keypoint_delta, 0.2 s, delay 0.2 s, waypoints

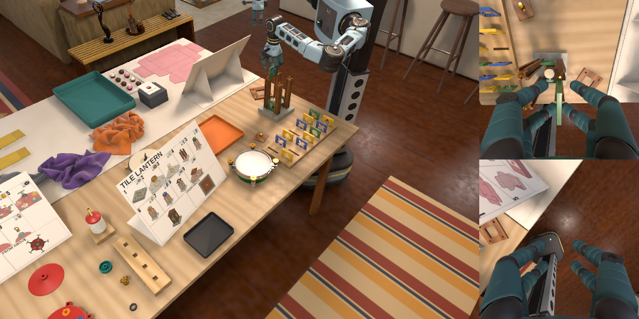R 96 883 1951, 0 100 -1, 5 1 100, 36, tips 19 -26 131, 19 26 131, -19 26 131, -19 -25 131. L 149 897 1474, 0 100 0, -70 0 72, 30, tips 19 23 131, 19 -23 131, -19 -9 127, -19 10 127. Base. Camera 1157, -1 72 69, 100 1 0

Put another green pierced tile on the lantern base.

R500501499501499497502499506t500500500i500500500m500499500r500500500 L500510500497500503503500497t500501500i500500500m500515492r500485492 B500499500
